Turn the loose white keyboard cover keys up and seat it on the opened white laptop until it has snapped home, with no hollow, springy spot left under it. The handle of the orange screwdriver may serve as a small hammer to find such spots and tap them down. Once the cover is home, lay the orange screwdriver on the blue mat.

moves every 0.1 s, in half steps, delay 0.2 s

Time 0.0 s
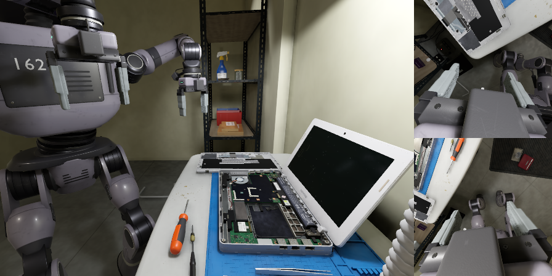C516 R445508344500600500426500433094e382464309 L485527430499600500425500433094e469452497

hold
R492500502
R476500501
R458500502
R442500503
R444500505
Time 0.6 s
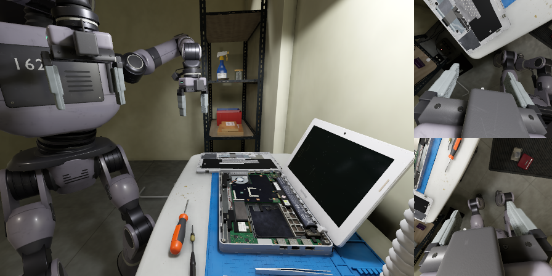C516 R441508344500600500426500433094e381464307 L485527430499600500425500433094e469452497

R454500504
R472500503
hold
hold
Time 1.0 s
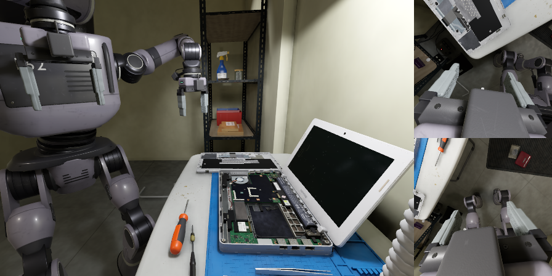C516 R430508345501600500426500433094e374464302 L485527430499600500425500433094e469452497

L502502500
L508506502496494502500
L514514507494486502500
L523522511490478502500
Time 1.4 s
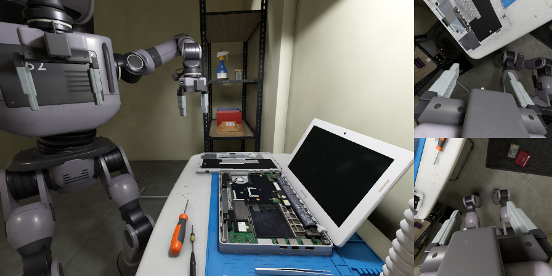C516 R430508345500600500426500433094e373464301 L486527430499600500426499433094e470452497

L531528514486472503500
L535530516484468505500
L535532516484468505500
L535532516484468503500
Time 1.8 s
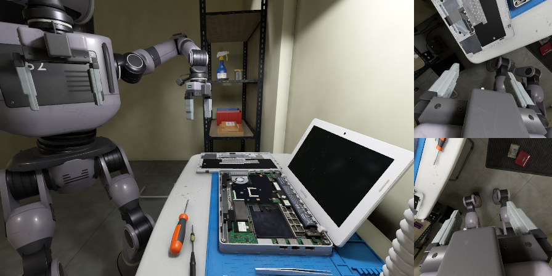C516 R430508345500600500426500433094e373464301 L490531432498600493436493423094e467451499

L535532516484468503500
L537530516484468503500
L537530516486470503500
L535530516486470503500
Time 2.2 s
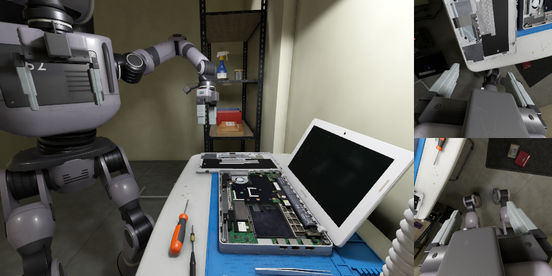C516 R430508345500600500426500433094e373464301 L499539436498598478460479411094e464452501

L535532516484468503500
L535530514484468503500
L537530516486468503500
L537530516486468503500
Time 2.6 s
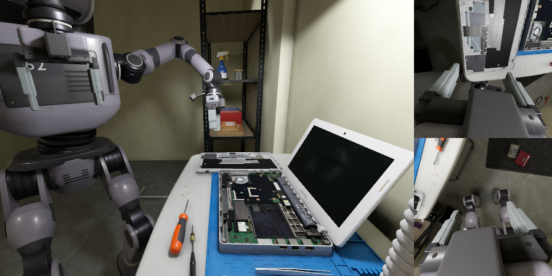C516 R430508345500600500426500433094e373464301 L507546439503594467483468407094e464454502

L537530516484468503500
L537530516484470503500
L537530516486470503500
L535530516486472503500
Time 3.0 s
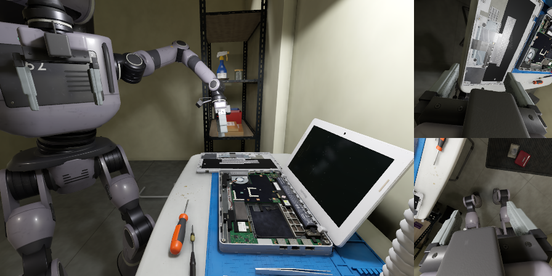C516 R430508345500600500426500433094e373464301 L515552443509590457506457410094e466459503

L531530516488476503500
L525532511492482502500
L522532509496488502500
L516524507496492500500
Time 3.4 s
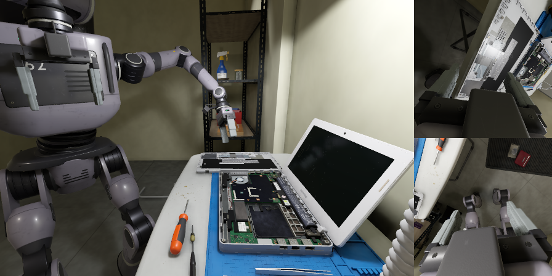C516 R430508345500600500426500433094e373464301 L522558446515586452523449417094e468465504

L510518504498496500500
hold
hold
L500500502
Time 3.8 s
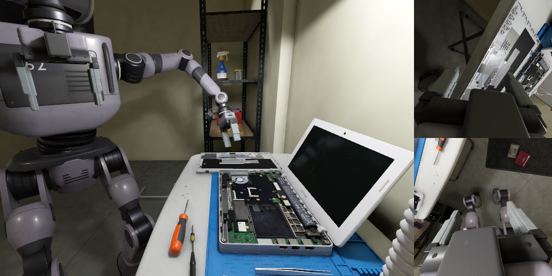C516 R430508345500600500426500433094e373464301 L525564448518585450529447420094e470469503

hold
L500502500
L502512494
L504524490
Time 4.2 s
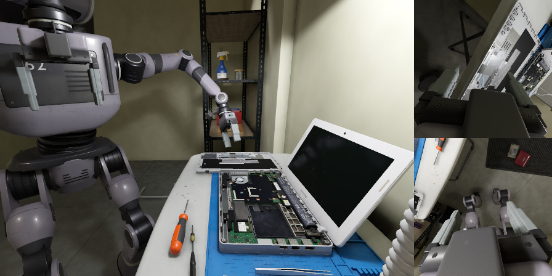C516 R430508345500600500426500433094e373464301 L525564448518585450529447420094e470469503

L507538484500498500500
L509546480
L509548482
L507542486
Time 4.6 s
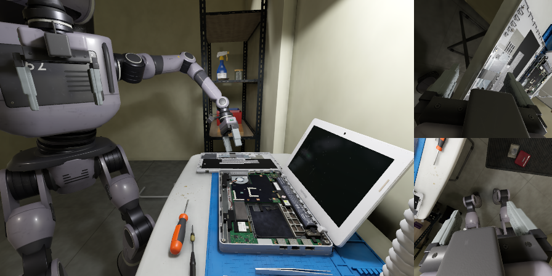C516 R430508345500600500426500433094e373464301 L526569446519585450529447420094e473472501

L504534490
L502528494
L502522498
R500500500 L502518498
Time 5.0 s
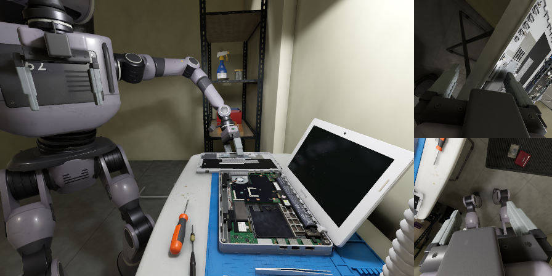C516 R430508345500600500426500433094e373464301 L528578443519585450529447420094e478479498

hold
hold
L500518500
hold
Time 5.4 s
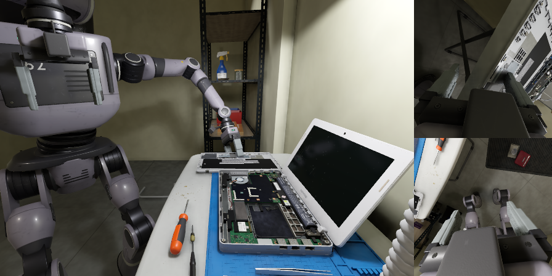C516 R429508345500600500426500433094e373464301 L528579442519584449529445421094e478480497

hold
L502516508
L501516520
L502516536
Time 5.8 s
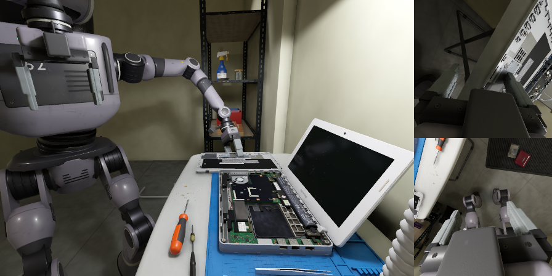C516 R429508345500600500426500433094e373464301 L528579442519583448529445422094e478480497

L504514550
L502514550
L502512546
L500512536
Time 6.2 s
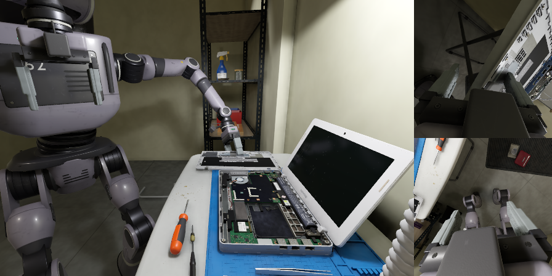C516 R429508345500600500426500433094e373464301 L529579447519583448529444422094e477479498

L501510524504500500497e496504506
L503504512500500498500e492508510
Re502502500 L508496504494498494492e487510511
Re502500500 L514488501490498490500e481516517
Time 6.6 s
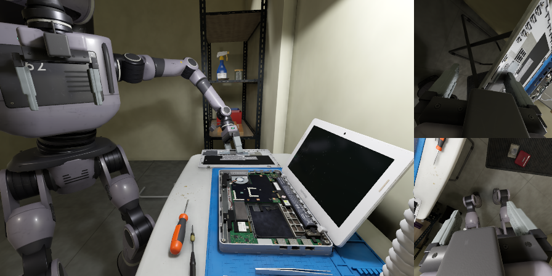C516 R430508345500600500426500433094e373464301 L529580453520583448529444422094e476479500

Re502500500 L514486499486498489500e475524523
L512486495484498489490e471532521
Re498494500 L512486495483498487500e467538524
L512486493477498483500e459552524
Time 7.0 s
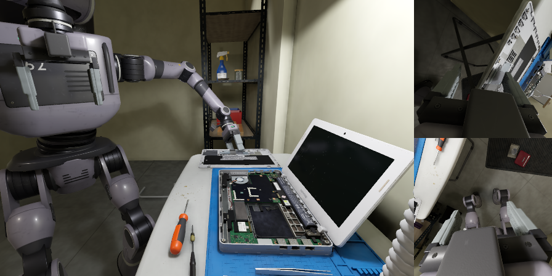C516 R430508345500600500426500433094e373464301 L532577453526577441526436428076e472483503

L508490490481498487500e467548516
L502496494490500494500e484526507
hold
hold
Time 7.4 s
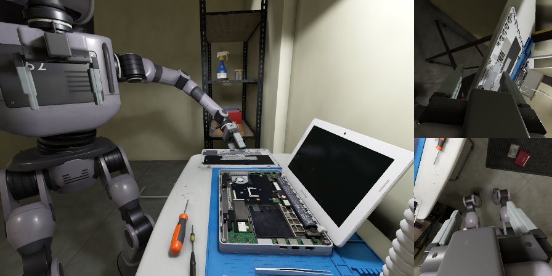C516 R430508345500600500426500433094e373463301 L534575452534566433520425437076e464492507

hold
R500502500
R500508500e500506500 Le498502502
R500518500e500516500 L500498500e496506504
R500524500e500524500 Le494508506
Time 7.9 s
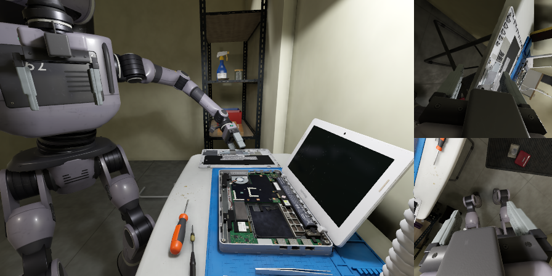C516 R430508345500600500426500433094e373463301 L534575451534565432519424438076e464493508

R500528500e500530500 Le494510508
R500534500e500534500 Le492514508
R500538500e500536500 L500500498e492516508
R500538500e500538500 Le492516508
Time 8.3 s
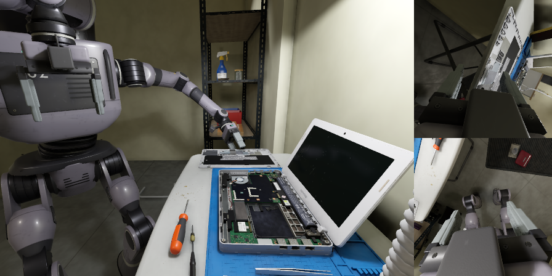C516 R430513345500600500426500433094e373468301 L534575451534565432519424438076e462495509

R500538500e500540500 Le490518508
R500534500e500538500 L500500500e490520508
R500532500e500532500 Le492518506
R500526500e500526500 Le494514504
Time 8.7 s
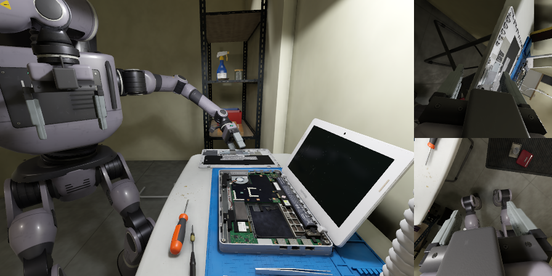C516 R430522345500600500426500433094e373477301 L534575451534565432519424437076e460498510

R500520500e500520500 L500502500e496510502
R500512500e500512500 Le498508502
hold
hold
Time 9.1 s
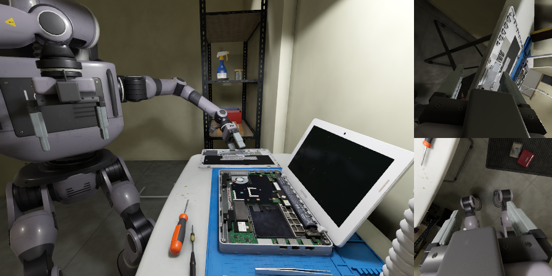C516 R430527345500600500426500433094e373483301 L534575451534565432519424437076e459501511

hold
L502500496488498491489
L506496490477498485477e465566512
L507496488473498481500e457586510
L505496488473498481474e458588502
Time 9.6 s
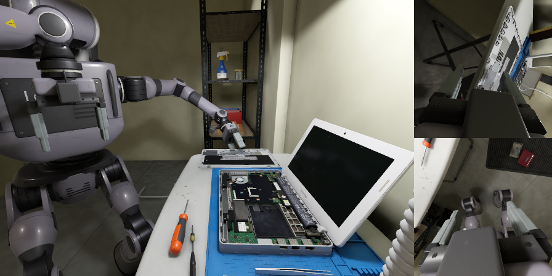C516 R430528345500600500426500433094e373483301 L534575451536562430517422440076e457504512

L504496490473496481500e456592494
L505498488473498483495e461592484
L502498490479498485500e471576481
L502498494484498489500e479554483
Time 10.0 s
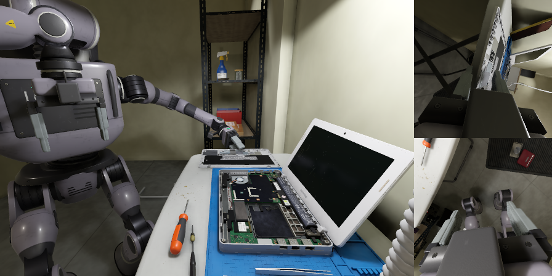C516 R430528345500600500426500433094e373483301 L535574449544543421507411455042e448523512

L500498498
L500500498498500498500
hold
hold
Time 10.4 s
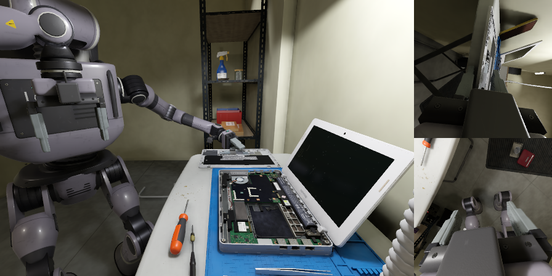C516 R430528345500600500426500433094e373483301 L536574447549526417499405469037e443535509

L502494500500500500497
L504488500502500500500e498498500
L504482498504500500500e498498500
L504474498504500500500e498494504
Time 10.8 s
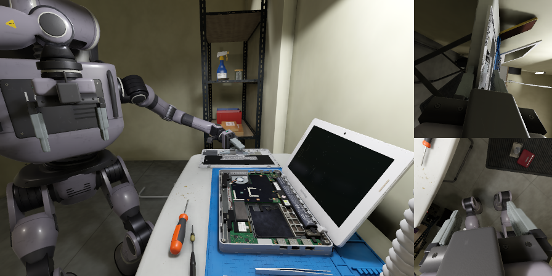C516 R430528345500600500426500433094e373483301 L536573447549526417498405469037e444535509

L502466498e498488508
L502460496502500500474
L500460494
L500462492500500500490
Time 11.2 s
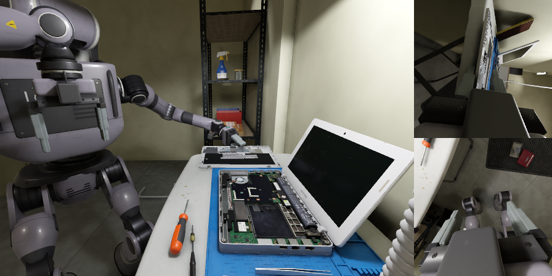C516 R430528345500600500426500433094e373483301 L537568446549528418498406466034e443534510

L500470494
L500478496
L498488496
hold
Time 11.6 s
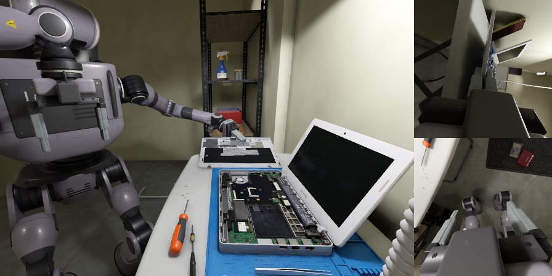C516 R430528345500600500426500433094e373483301 L537561445549529418498406466010e443529512

L500498500496500500500
hold
hold
L496476494502502498500
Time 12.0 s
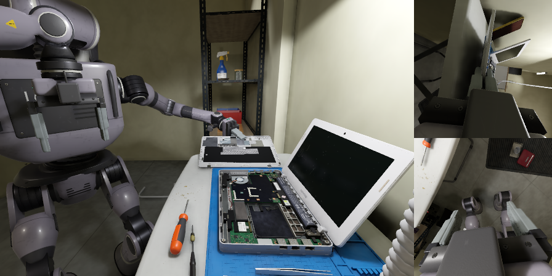C516 R430528345500600500426500433094e373483301 L537559445549529418498406466009e443528512

L493452486506504492500
L489424473511506486500
L486408465513508481500
L482406457517510477500
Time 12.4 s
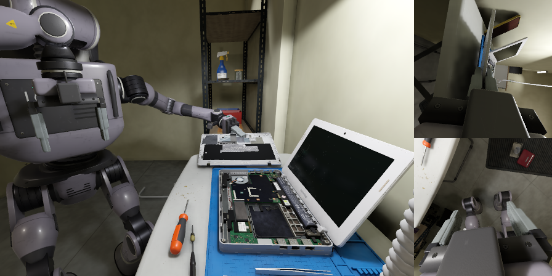C516 R430528345500600500426500433094e373483301 L537556444549529418496407465009e443525513

L480410453519512475500
L478418451519514473500
L478428453519514473500
L478436453519512473500
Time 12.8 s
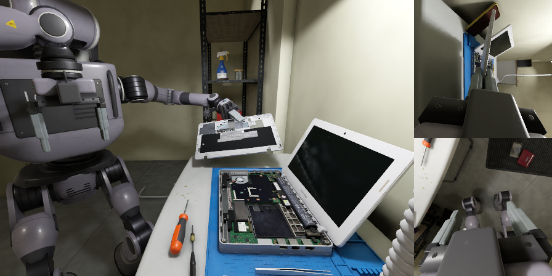C516 R430528345500600500426500433094e373483301 L533535435548534419478415452009e445513516

L480440453519512473500
L478446453519514471500
L478452453519514471500
L478456453519514473500
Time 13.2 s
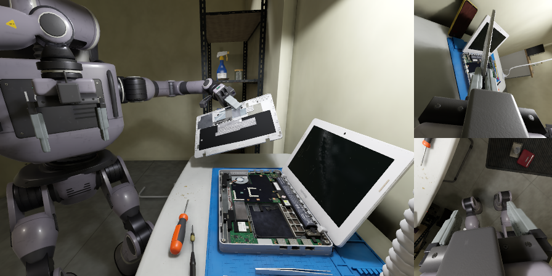C516 R430528345500600500426500433094e373483301 L528521424547538420457431442009e449502515

L478460453519514473500
L478466453517514473500
L478468453517514471500
L480474453517512471500
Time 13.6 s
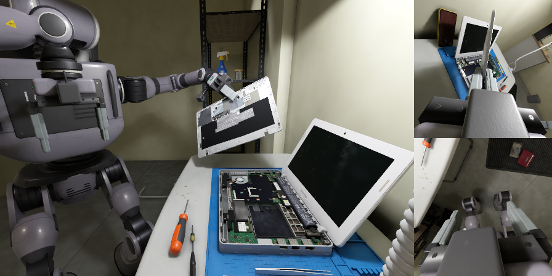C516 R430528345500600500426500433094e373483301 L524512414547541422438453438009e454496513

L478478453519512471500
L478482451519512471500
L480486451517514471500
L482492453517514471500
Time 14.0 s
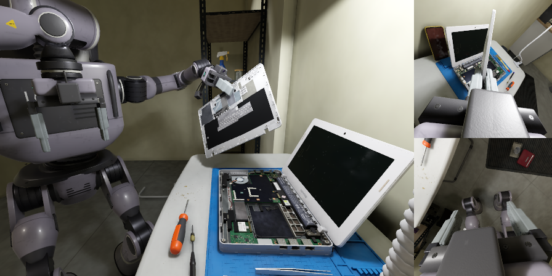C516 R430528345500600500426500433094e373483301 L520506404549543424424478439009e462494509

L480494453519512471500
L480498451519510471500
L482502451517510471500
L484506451518510469500
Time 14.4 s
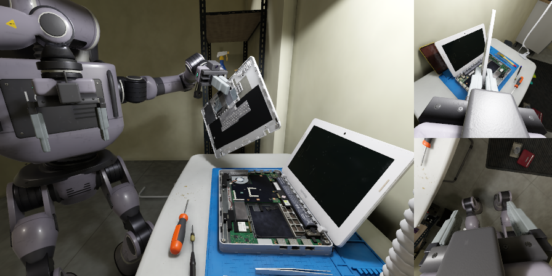C516 R430528345500600500426500433094e373483301 L516504393551544426416504446009e472496502

L484508451518510469500
L484512451520510469500
L486516451520508469500
L486520451520506469500
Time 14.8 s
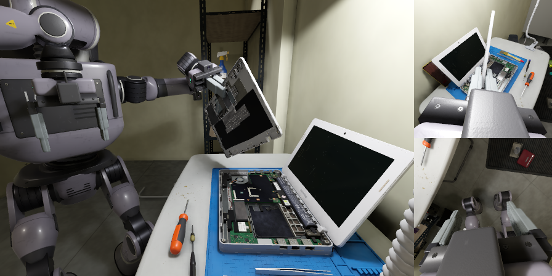C516 R430528345500600500426500433094e373483301 L512506382555542428416531455009e483500492

L488520451520506469500
L488524449522506469500
L490530449522504469500
L490534451522504469500
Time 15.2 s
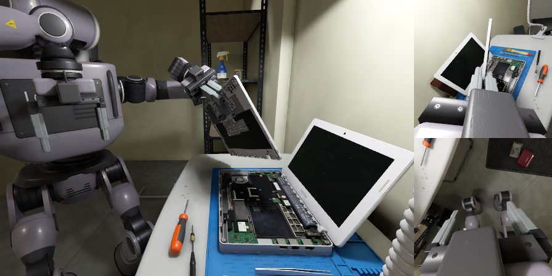C516 R430528345500600500426500433094e373483301 L510510373560540431423553465009e492506477

L492534452521504471500e515520433
L494534454519504473500
L494534456519502473500
L494534464517502477500
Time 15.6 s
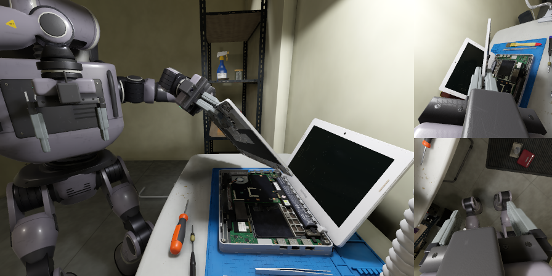C516 R430528345500600500426500433094e373483301 L508518361567537436438576480009e497512461

L496532468515502481500
L497530474513500485500
L497528476511500484500
L497526480511500486500
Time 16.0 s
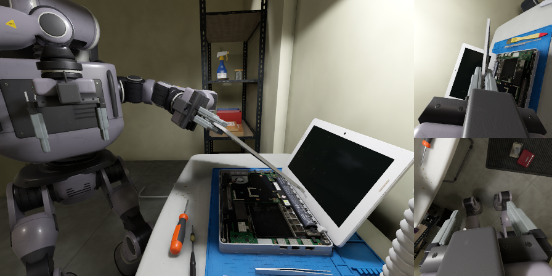C516 R430528345500600500426500433094e373483301 L508524353571534439451587491009e498517450

L499524484508500490500
L499520486506502492500
L498514490506500492500
L498506496
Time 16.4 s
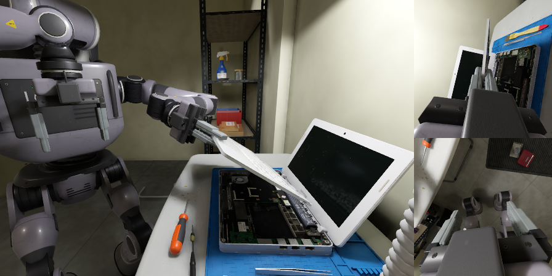C516 R430528345500600500426500433094e373483301 L507531348575532442460592498009e498520444

hold
hold
hold
L506506498502504496500
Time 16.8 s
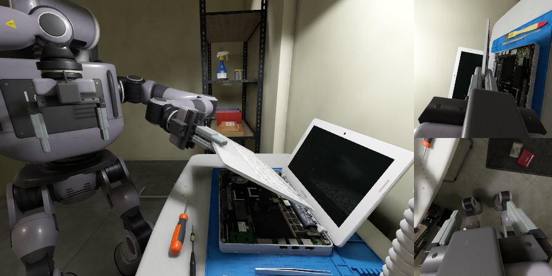C516 R430528345500600500426500433094e373483301 L507533346576531443463593501009e498521442

L514516499502508494500
L522528499500512494500
L526534497500516494500
L526536497502516492500
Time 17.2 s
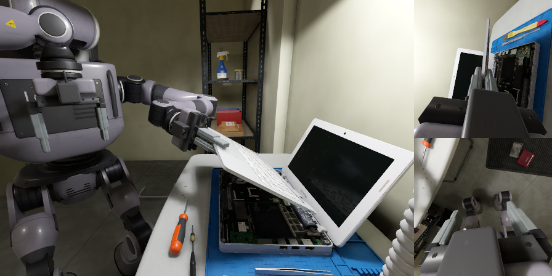C516 R430528345500600500426500433094e373483301 L509535346574530440465593503009e498521444

L524534499502514492500
L516530499500510494500
L510524500500506496500
L504520500e500500502
